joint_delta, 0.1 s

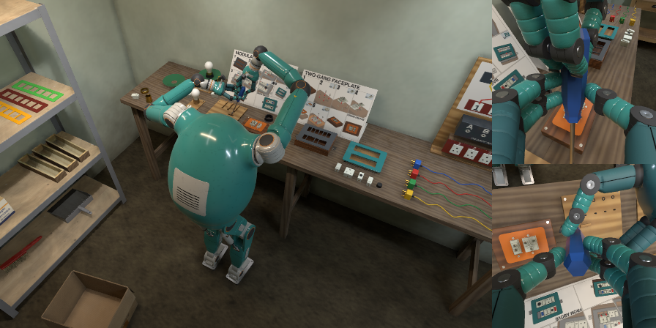R joints 121 28 -72 73 119 -83 -14, 445 130 1079, -18 32 -93, 8 95 31, 17, tips 0 -17 145, 12 17 146, -12 16 146. L joints 27 61 5 130 99 -53 69, 435 149 1046, 40 -85 -35, -90 -43 0, 19, tips 0 19 145, 12 -18 146, -12 -17 146. Torso joints 445. Base. Camera -872 -680 2171, 58 35 -73, 51 -86 0

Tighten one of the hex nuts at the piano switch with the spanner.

R500500500500500500500505t500497500i500503500m500503500 L500500500500499500501485t500480491i500516494m500515494
